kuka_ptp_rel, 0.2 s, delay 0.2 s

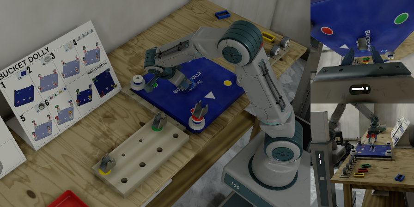R joints 60 24 -20 110 -32 61 -56, 37 -444 105, -59 3 -80, -6 -100 0, 48. Torso joints 452. Base. Camera 955 283 1200, -51 -47 -72, -69 73 1

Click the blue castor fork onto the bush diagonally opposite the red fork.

PTP_REL {A1 -0.07, A2 0.55, A3 -0.30, A4 0.20, A5 -0.37, A6 -0.38, A7 0.89}
